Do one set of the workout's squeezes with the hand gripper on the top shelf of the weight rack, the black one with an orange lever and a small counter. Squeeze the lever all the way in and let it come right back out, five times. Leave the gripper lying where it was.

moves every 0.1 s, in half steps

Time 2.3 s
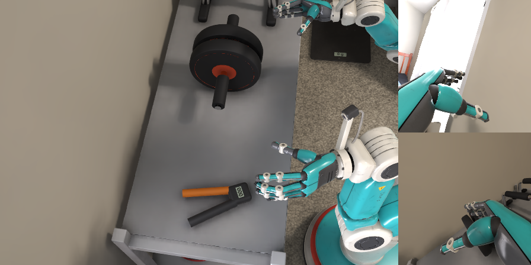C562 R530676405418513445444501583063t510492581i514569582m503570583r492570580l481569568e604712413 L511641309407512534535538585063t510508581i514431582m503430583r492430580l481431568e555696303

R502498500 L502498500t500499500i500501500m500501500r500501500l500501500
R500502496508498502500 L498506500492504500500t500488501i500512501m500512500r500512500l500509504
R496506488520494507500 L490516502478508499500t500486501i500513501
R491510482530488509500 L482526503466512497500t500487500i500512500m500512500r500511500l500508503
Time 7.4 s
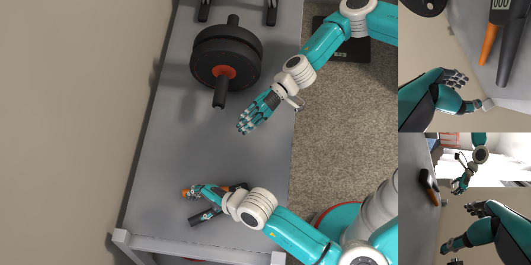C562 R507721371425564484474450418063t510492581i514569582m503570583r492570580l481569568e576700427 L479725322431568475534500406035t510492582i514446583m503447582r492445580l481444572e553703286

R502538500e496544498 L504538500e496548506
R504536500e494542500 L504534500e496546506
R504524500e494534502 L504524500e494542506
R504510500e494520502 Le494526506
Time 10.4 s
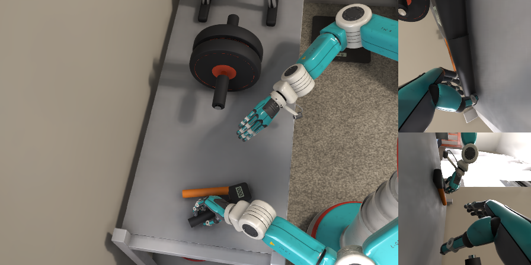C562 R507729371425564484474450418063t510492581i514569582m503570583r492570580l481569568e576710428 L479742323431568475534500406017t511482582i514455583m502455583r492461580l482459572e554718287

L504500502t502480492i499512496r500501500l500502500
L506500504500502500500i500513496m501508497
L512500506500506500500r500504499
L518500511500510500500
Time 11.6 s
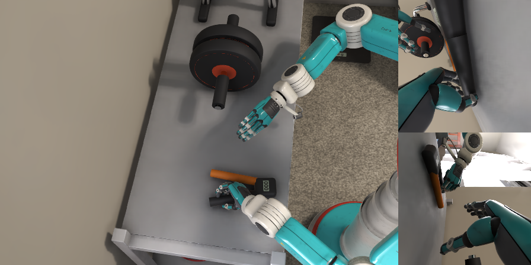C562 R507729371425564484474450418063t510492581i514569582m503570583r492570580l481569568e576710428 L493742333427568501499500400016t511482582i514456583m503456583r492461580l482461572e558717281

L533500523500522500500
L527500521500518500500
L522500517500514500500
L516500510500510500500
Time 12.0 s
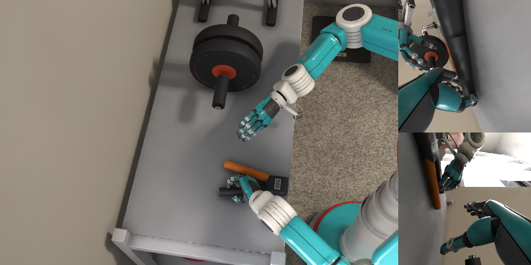C562 R507729371425564484474450418063t510492581i514569582m503570583r492570580l481569568e576710428 L498742337428568511485500401016t511482582i514456583m503456583r492461580l482461572e558717281

hold
hold
hold
R500500496502500494500 L502498500t500490497i500506498m500504499r500502499
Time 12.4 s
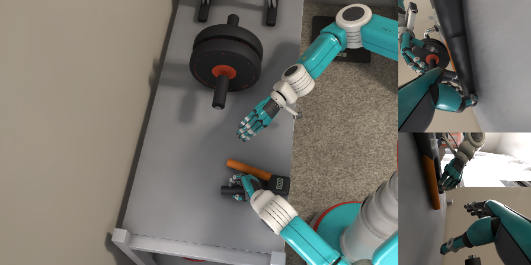C562 R507729371425564484474450418063t510492581i514569582m503570583r492570580l481569568e576710428 L499742338428568512483500401016t511482582i514456583m503456583r492461580l482461572e558717281

R498502494502500490500 L502496500t500501500i500501500m500501500r500501500
R496504492502500486500 L502494500t500502500i500498500m500498500r500498500l500498500
R496504492504500484500 L504492500t500504500i500496500m500496500r500495500l500495500
R496504492504500484500 L504484500t499510500i500490500m500489500r500483500l500488500
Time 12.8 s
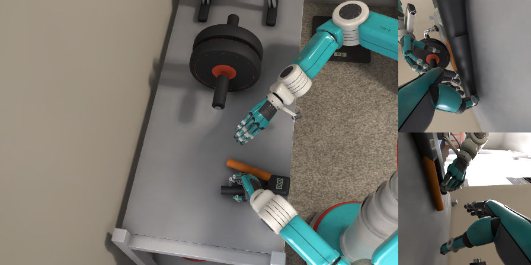C562 R506730369431571486470454416063t510492581i514569582m503570583r492570580l481569568e572705427 L499741338428568512483500401021t511485582i514453583m503454583r492460580l482459572e558717280

R496506492504500484500 L502478500500498498500t499511500i500489500m500490500l500485500
R496506490505500482500 L500480498502496492500t499508500i500493500
R494506490505500480500 L498484496506494486500t500503500r500495500
R494506490505500480500 L496482494511490480500l500497499
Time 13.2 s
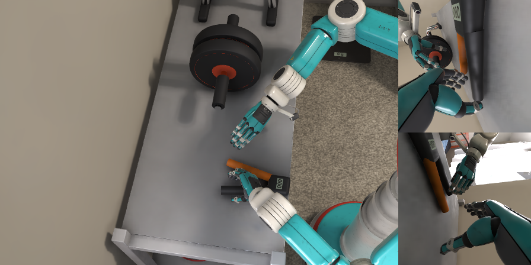C562 R505732367442580488464462415063t510492581i514569582m503570583r492570580l481569568e568698424 L498738338432572512486503401041t510494582i514444583m503444583r492445580l482444573e557715281

R496506490505500480500e475462471 L496482490513486476500
R496506490505502480500e477466469 L494484486513486472500
R496506492505502482500e477464467 L495486482515486470500
R496504494504502484500e483474471 L493488478515484470500
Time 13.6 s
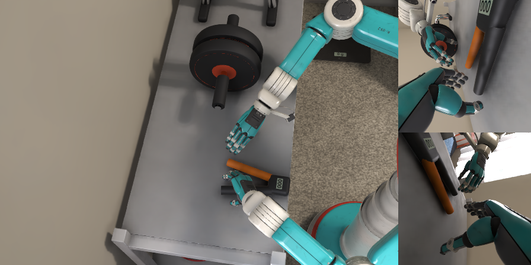C562 R503733366454588492459470414063t510492581i514569582m503570583r492570580l481569568e563690418 L497735335446583513498514401041t510494582i514444583m503444583r492444580l482443572e556714281

R498504492502500486500 L493490476513484470500
R502504490502500488500 L495496476513486472500
R502504492502500488500 L495500478513488474500
R502502494502500490500 L495500482509490480500
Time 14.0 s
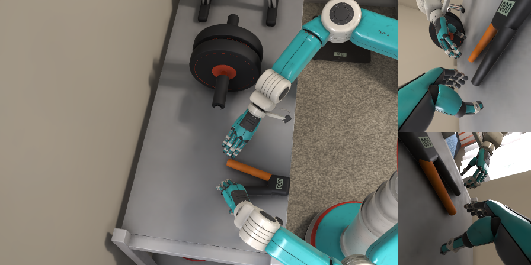C562 R502734364462592494456476413063t510492581i514569582m503570583r492570580l481569568e561689414 L495734329463591517512523403041t510494582i514444583m503444583r492444580l482443572e555712282

R502502496500500492500 L496500486506492484500
R504500498500500496500 L500500492
hold
L504498500500498500500
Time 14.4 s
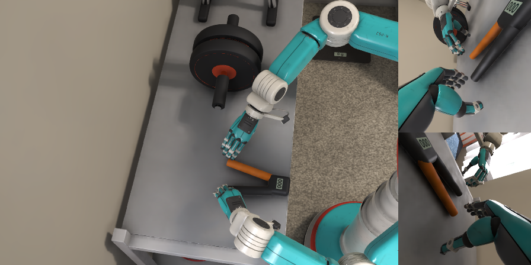C562 R501735364466594494455479413063t510492581i514569582m503570583r492570580l481569568e561690414 L494735327469593519517525405041t510494582i514444583m503444583r492444580l482443572e555712282

hold
L504498502500500500500
hold
hold
R508498500
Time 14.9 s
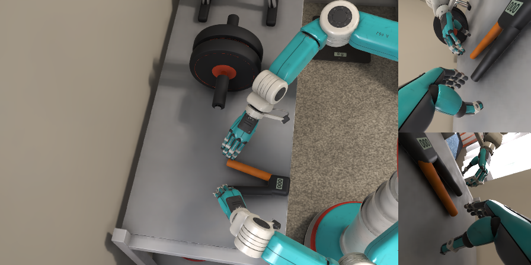C562 R501735364466594494455478413063t510492581i514569582m503570583r492570580l481569568e561690414 L494735327469593519518525405041t510494582i514444583m503444583r492444580l482443572e555712282

R510498500
hold
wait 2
Rt505502501i500502499
R506498500t524517500i501506497m500506499r500503499
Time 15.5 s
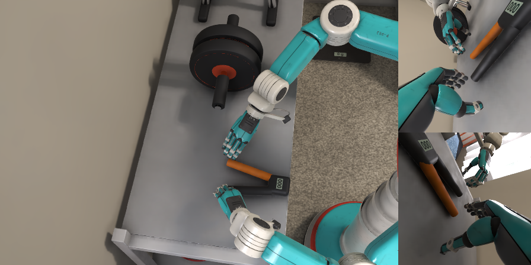C562 R502735364466594494455478413063t511493581i514570582m503570583r492570580l481569568e561690414 L494735327469593519518525405041t510494582i514444583m503444583r492444580l482443572e555712282

Rt538538491i502516491m500515497r499509497l498503498
Rt534555478i503520486m500523492r498519490l496506496
Rt509559469i503518485m500524487r497520487l493511491
Rt489544474m500513491r498514489l494510490
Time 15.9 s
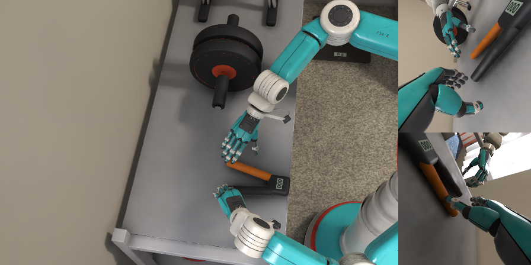C562 R502735364466594494455478413036t554545562i517589569m502593575r490587572l478574564e561690414 L494735327469593519517525405041t510494582i514444583m503444583r492444580l482443572e555712282

Rt487521488i501505495m500506495r499506495l497504495
Rt492506498i500496504m500501498
Rt498496505i498469515m500483510r500493506l499500499
Rt496489511i497441502m501445509r502462513l501484508
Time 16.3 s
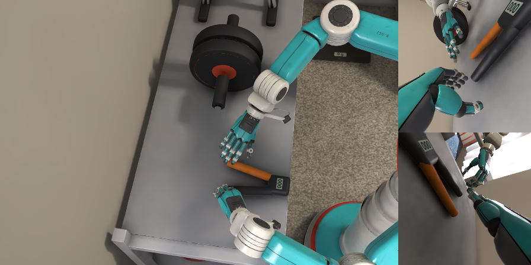C562 R502735364466594494455478413015t540565552i517585572m502596573r489592568l475577561e561690414 L494735327469593519517525405041t510494582i514444583m503444583r492444580l482443572e555712282

Rt490482514i496441473m501430482r504436495l507456503
Rt485483512i497466465m501448462r504442468l511448482
Rt488488506i499491474r503469460l508465468
Rt492495502i500500492m500497485l505488474
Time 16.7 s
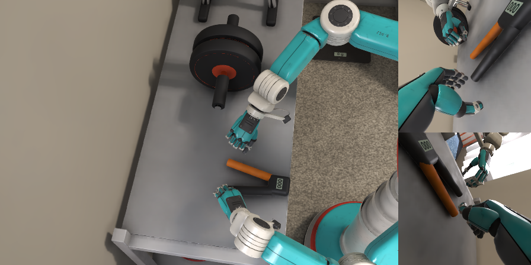C562 R502735364466594494455478413000t526547566i513528545m504526549r493525548l484524549e561690414 L494735327469593519517525405041t510494582i514444583m503444583r492444580l482443572e555712282

Rt496497501i500500497m500500495l502500488
Rt500497501m500501497r500500497
Rt517492504r500500499
Rt524477506
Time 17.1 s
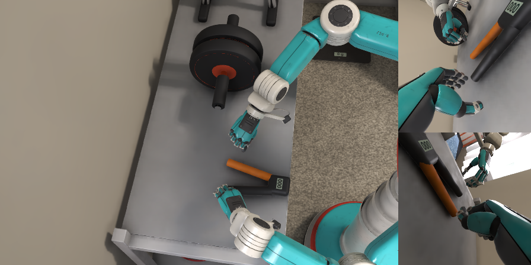C562 R502735364466594494455478413000t526543569i513528542m504526543r494525539l486524537e561690414 L494735327469593519517525405041t510494582i514444583m503444583r492444580l482443572e555712282

Rt520473505m500500499
Rt518471499
Rt516469491
Rt515472486
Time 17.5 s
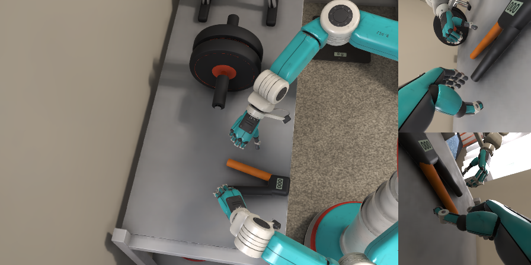C562 R502735364466594494455478413008t553510571i513528542m504526542r494525539l486524537e561690414 L494735327469593519517525405041t510494582i514444583m503444583r492444580l482443572e555712282

Rt512479483
Rt511489483
Rt510498485
Rt509502487
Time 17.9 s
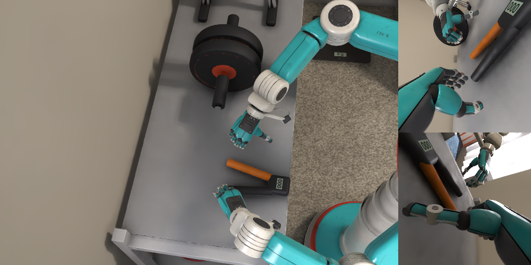C562 R502735364466594494455478413025t568492552i513528542m504526542r494525539l486524537e561690414 L494735327469593519517525405041t510494582i514444583m503444583r492444580l482443572e555712282

Rt508503485
Rt507503483
Rt506504483
Rt504505486
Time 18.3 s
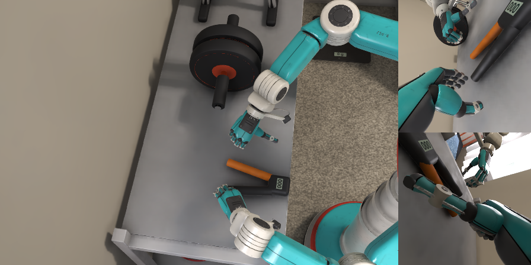C562 R502735364466594494455478413020t578497533i513528542m504526542r494525539l486524537e561690414 L494735327469593519517525405041t510494582i514444583m503444583r492444580l482443572e555712282

Rt503505489 Lt512496500i500494499m500497500r500499500
Lt529479495i501483496m500486500r499492500l499497500
Rt501502496 Lt535463485i503471489m500471496r498478496l497492497
Lt524452474i503472486m500461486r497467488l494483490
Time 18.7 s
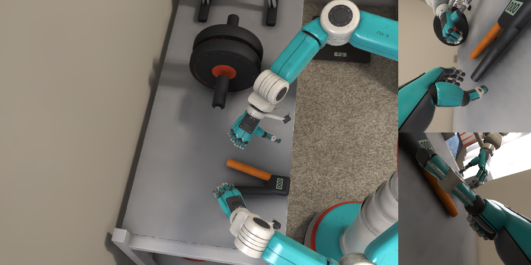C562 R502735364466594494455478413014t581503523i513528542m504526542r494525539l486524537e561690414 L494735327469593519517525405039t537478579i515427579m503430583r491435580l480438571e555712282

Lt500454470i503479486m500470485l494482487
Lt490470480r499483488l495484487
Lt491487491i501497497l497489489
Lt497499500i499515510m500506505r500498498l498495494
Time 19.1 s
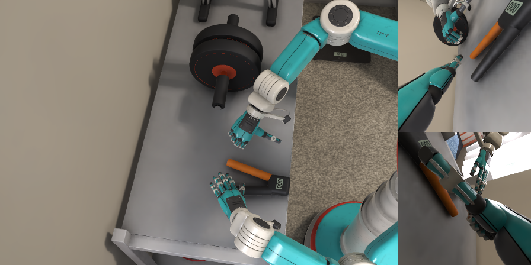C562 R502735364466594494455478413013t581504522i513528542m504526542r494525539l486524537e561690414 L494735327469593519517525405020t540434550i518407566m503400569r489407567l474420558e555712282

Lt499508508i497549509m500539515r501516511l500504504
Lt494515514i496563486m501567498r503553509l504533514
Lt486521515i497547468m501563470r504567483l510554499
Lt485516510i499519467m499535460r504549463l510549475
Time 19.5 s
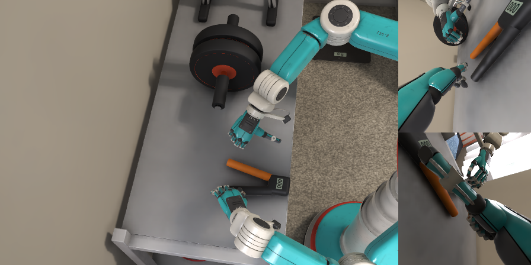C562 R502735364466594494455478413013t581504522i513528542m504526542r494525539l486524537e561690414 L494735327469593519518525405000t534447563i514470559m504465570r492457575l475451570e555712282

Lm499509473r502519465l511524466
Lt495504501i500500494m501501491l505504480
Lm500500497l501500495
Lt505502502r500500497l500500498
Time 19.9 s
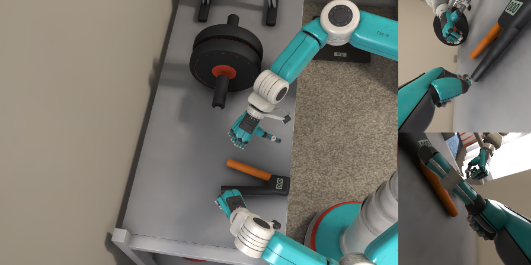C562 R502735364466594494455478413014t581504522i513528542m504526542r494525539l486524537e561690414 L494735327469593519517525405000t523456567i514473542m503474543r494476541l486476538e555712282

Lt517516506
Ll500500499
Lt512519505
Lt510521502
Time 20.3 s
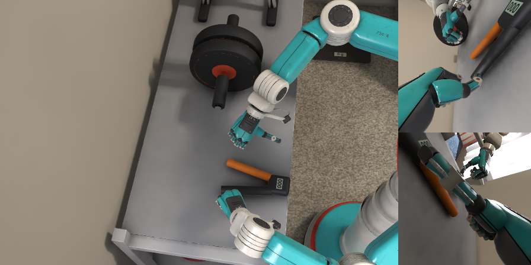C562 R502735364466594494455478413014t581503522i513528542m504526542r494525539l486524537e561690414 L494735327469593519517525405000t539471574i514473542m503473542r494476539l486476536e555712282

Lt509521500
Lt509522497
Lt508522494
Lt507521491
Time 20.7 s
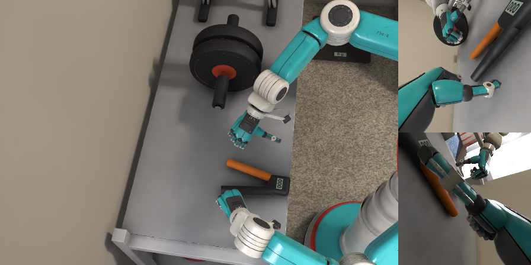C562 R502735364466594494455478413014t581503522i513528542m504526542r494525539l486524537e561690414 L494735327469593519517525405014t550497573i514473542m503473542r494476539l486476536e555712282

Lt507515491
Lt506509491
Lt506504492
Lt506502493
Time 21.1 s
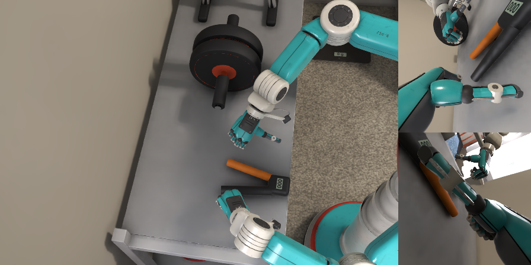C562 R502735364466594494455478413014t581503522i513528542m504526542r494525539l486524537e561690414 L494735327469593519517525405029t558512562i514473542m503473542r494476539l486476536e555712282

hold
R502508500 L500508502t504500495
R496520502 L494522502t505500493
R492530504500502500500 L490530504t505500493
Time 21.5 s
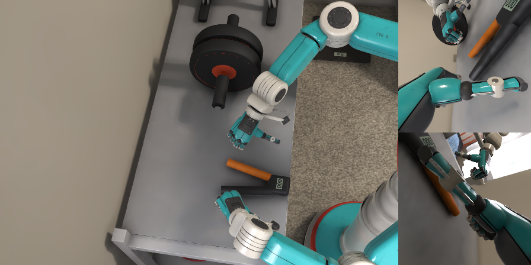C562 R501737364466594494455478413014t581503522i513528542m504526542r494525539l486524537e560692413 L493737327469593519517525405029t564512555i514473542m503473542r494476539l486476536e554713283

R492532504 L490532506t504499495
R492532504 L490532506t504498495
R492532502 L490532504498502500500t505497493
R494530502 L492528504t505497493
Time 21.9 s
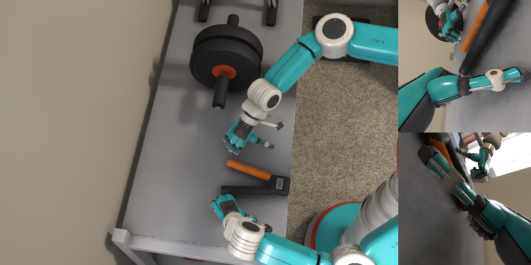C562 R498744365466594495454479414014t581503522i513528542m504526542r494525539l486524537e559699411 L490744328469593519517525405026t570509548i514473542m503473542r494476539l486476536e552715288

R498524500 L498522506t504497493
R502516498 L502518506t503496497
R504510496 L504514504t502495500
R504506498 L504510504t501495501
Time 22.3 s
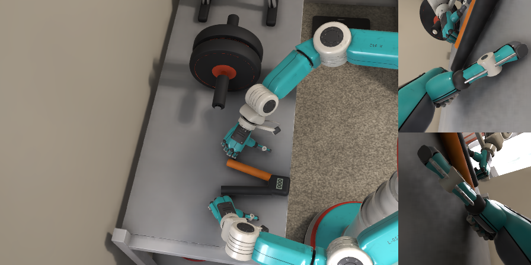C562 R497748364466594495454479414014t581503522i513528542m504526542r494525539l486524537e559702409 L489748329470594518517524404020t577504534i514473542m503473542r494476539l486476536e551716290

R504504498 L504508504t502495499
Lt501496499
L504502504
Lt501496498
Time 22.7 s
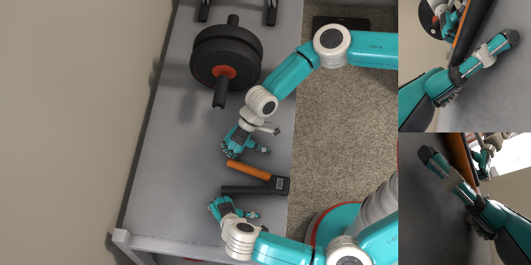C562 R497749364466594495454479414014t581503522i513528542m504526542r494525539l486524537e559703408 L489749329470594518517524404017t579500530i514473542m503473542r494476539l486476537e551717291

hold
hold
R502498494 L506498508t501497498
R502496486 L508498516t501497498
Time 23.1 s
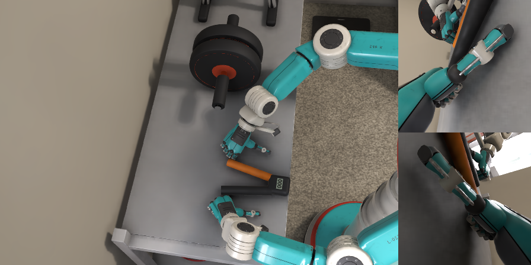C562 R497749363466594495454479414014t581503522i513528542m504526542r494525539l486524537e559703408 L489749330470593519517524404013t581496528i514473542m503473542r494476539l486476537e551717291

R501496478 L509498524t500498499
R501496472 L511498528
R499496468 L513498534t500501501
R499498466e487498464 L513498538i500499502
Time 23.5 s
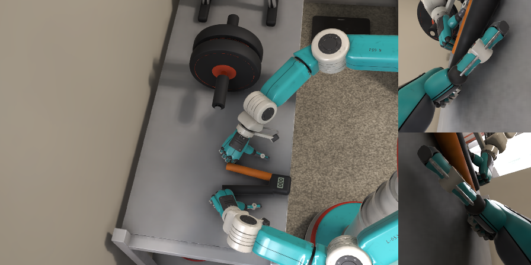C562 R496749359466594494454478414013t581503522i513526539m504526541r494525539l486524537e558703404 L490749334469593519517525405010t581494527i514474539m503474542r494476539l486476537e552718291

R501498468 L511498534
R501496472 L511498530
R501496478 L509498528498500502500
R503498480 L509498524
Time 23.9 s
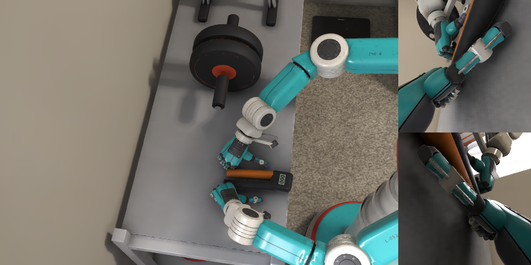C562 R495749355466594493455477414012t581503522i513525536m504526541r494525539l486524537e556703401 L491749337469593520517526405010t581495527i514475537m503474541r494476539l486476537e552719292

R503498482 L509498522i500499503
R502498484
hold
Lm500499502
hold
Li500499502m500499501
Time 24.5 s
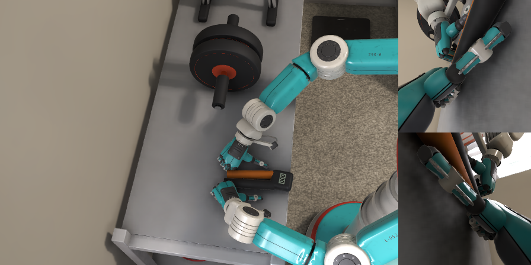C562 R495749354465593493455477414012t581503522i513525536m504526542r494525539l486524537e556703401 L491749338469593520517526405010t581495527i514476535m504475540r494476539l486476537e552719292

hold
Li500499503
R502496486 L509500518
R502496484
Li500499502m500500502
